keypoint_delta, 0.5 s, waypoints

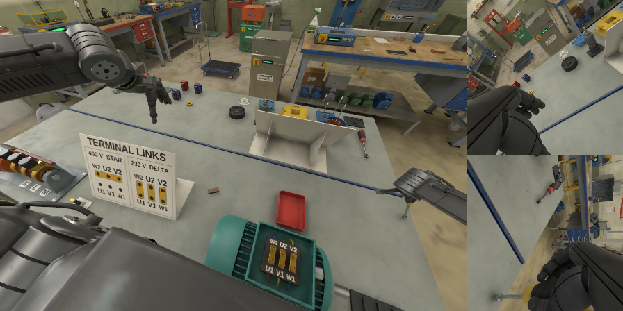R 635 534 252, 52 79 -32, 48 4 88, 22, tips 13 22 104, 18 55 105, 3 58 105, -10 54 102, -23 54 92. L -220 275 412, 0 100 0, -12 0 -99, 81, tips 13 10 103, 18 -89 104, 3 -90 105, -11 -90 102, -24 -88 86. Base. Camera 679, 0 77 64, 100 0 0

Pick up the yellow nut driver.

R501501500504500509494499491t498502501i500507501m500498501r500498499l500500500 L500500500 B500500500
